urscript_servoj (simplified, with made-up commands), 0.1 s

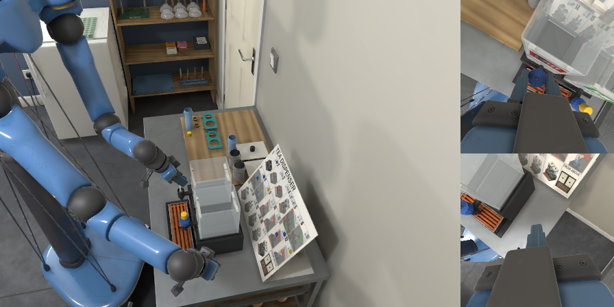R joints 23 44 48 35 -91 -87, 684 -333 200, 24 52 -82, 91 -42 0, 0. L joints -42 20 93 -31 -107 71, 511 -28 215, 38 32 -87, 64 -77 0, 34. Torso joints 780. Base. Camera 785 -861 1194, -8 71 -70, 99 14 3
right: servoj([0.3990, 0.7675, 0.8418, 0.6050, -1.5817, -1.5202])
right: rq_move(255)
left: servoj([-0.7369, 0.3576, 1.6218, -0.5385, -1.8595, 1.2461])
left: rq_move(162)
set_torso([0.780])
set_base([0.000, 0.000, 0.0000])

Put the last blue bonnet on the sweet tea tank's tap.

right: servoj([0.3989, 0.7659, 0.8457, 0.6050, -1.5833, -1.5190])
left: servoj([-0.7552, 0.3529, 1.6044, -0.5390, -1.8522, 1.2784])
left: rq_move(176)
set_base([0.000, 0.000, -0.0004])
